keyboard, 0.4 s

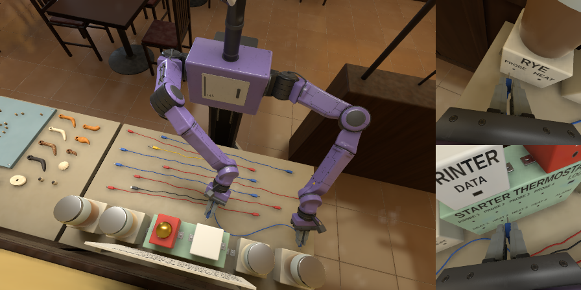R 10 869 148, -31 71 -64, -90 1 44, 12. L 401 928 44, -1 71 -71, -100 -2 0, 12. Base. Camera 993, 5 88 47, 100 -5 0

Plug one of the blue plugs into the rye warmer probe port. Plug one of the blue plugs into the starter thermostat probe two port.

R> a1 f5 s11 q8 x12 L> d3 s3 k1 e8 l1 x12
